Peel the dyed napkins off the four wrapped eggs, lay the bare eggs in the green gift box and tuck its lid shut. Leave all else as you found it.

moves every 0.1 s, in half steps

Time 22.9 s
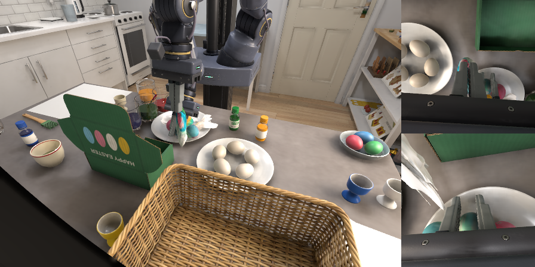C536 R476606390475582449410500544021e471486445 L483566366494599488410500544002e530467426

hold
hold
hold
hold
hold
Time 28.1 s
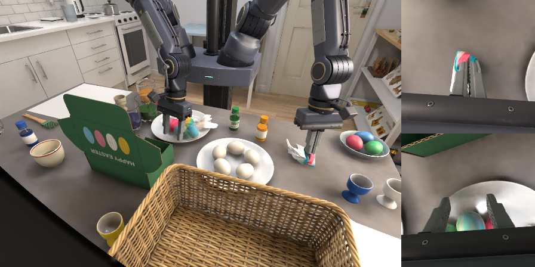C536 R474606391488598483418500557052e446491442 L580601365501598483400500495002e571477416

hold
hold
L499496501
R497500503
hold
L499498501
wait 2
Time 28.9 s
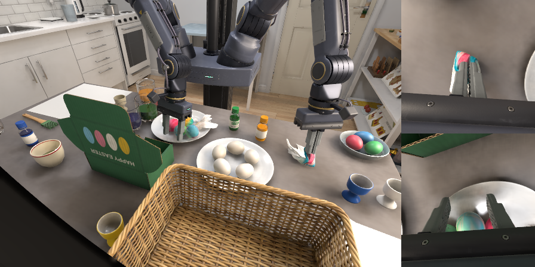C536 R474606391488598483418500557052e446491442 L579600364501599483400500495002e571476416

hold
R507500510500496500500 L500498503500500500506
R512502519500490500500
R514502523500490500500
R511502520500492500500
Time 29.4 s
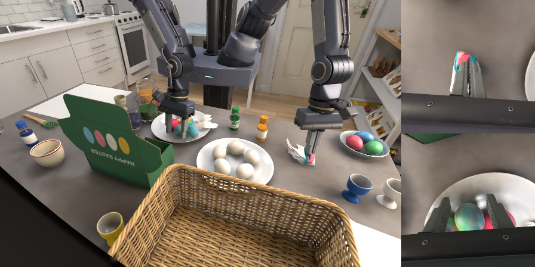C536 R477607395489598483415500552052e447490442 L580600365501599483400500495002e571477416

R511504520500494500500
R509504519500496500500
R507504519500496500500
R508502517500496500497 L499498501500500500540
R505500511 L499498501500500500540
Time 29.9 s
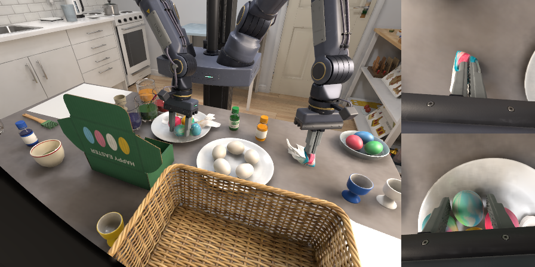C536 R479608399490598482413500549052e449489443 L580601364501599483400500495002e571477416

L499498501500500500540
L498498504499500499540
R499500501499500499497 L498498504499500499540
L500496503500500500533
R497498503500500500497
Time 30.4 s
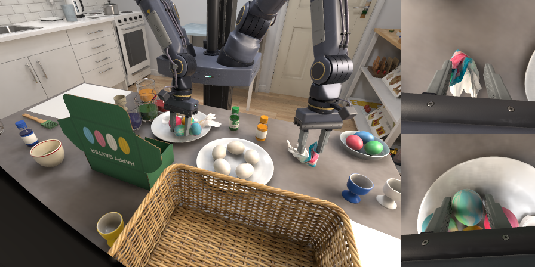C536 R479608399490598482413500549045e449489443 L580600365501599483400500495051e571476416

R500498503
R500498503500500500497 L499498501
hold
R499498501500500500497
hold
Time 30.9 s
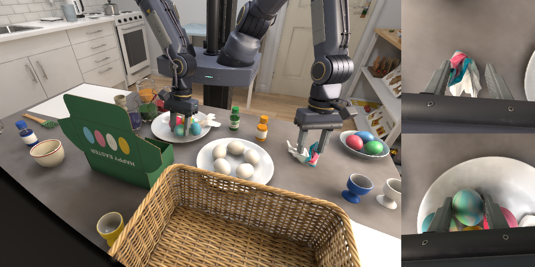C536 R479608399490598482413500549043e449489443 L579600364501599483400500495051e571476416

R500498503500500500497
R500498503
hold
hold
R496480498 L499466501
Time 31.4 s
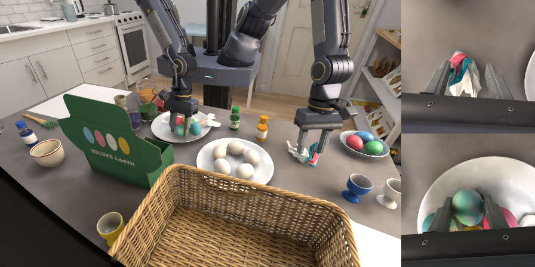C536 R479608399490598482413500549043e449489443 L579600364501599483400500495051e571476416

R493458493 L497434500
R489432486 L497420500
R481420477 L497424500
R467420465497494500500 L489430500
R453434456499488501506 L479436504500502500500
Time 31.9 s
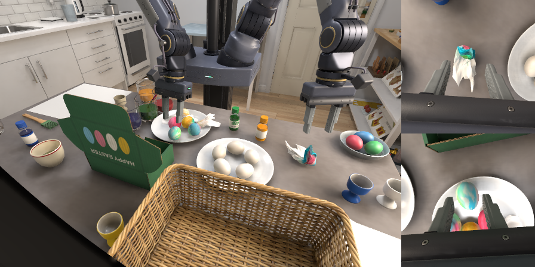C536 R475591393490598481412500547041e442481449 L578582364501598483400500495051e569466426

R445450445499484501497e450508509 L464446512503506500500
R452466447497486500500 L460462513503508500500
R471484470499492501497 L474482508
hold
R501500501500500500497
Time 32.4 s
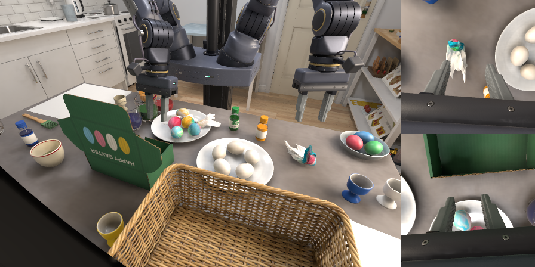C536 R465583383491598480408500538034e434483450 L572573366500599484400500500051e567461432

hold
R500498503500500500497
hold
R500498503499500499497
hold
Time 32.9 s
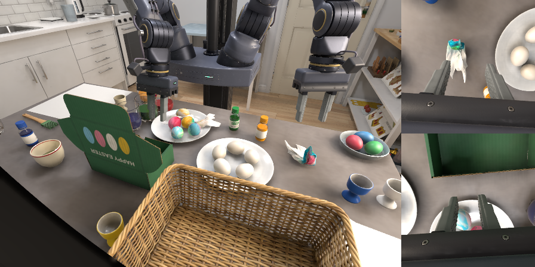C536 R466583383492598480408500538028e434483450 L572574366500599484400500500051e567461432

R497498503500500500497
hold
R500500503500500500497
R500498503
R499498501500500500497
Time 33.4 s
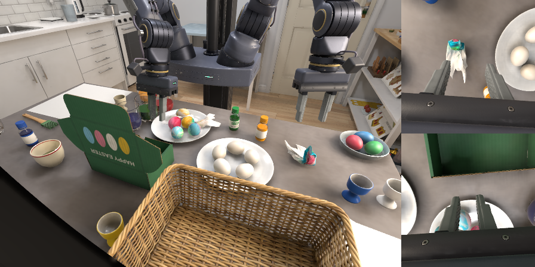C536 R466583383492598480408500538019e434483450 L572574366500599484400500500051e567461432

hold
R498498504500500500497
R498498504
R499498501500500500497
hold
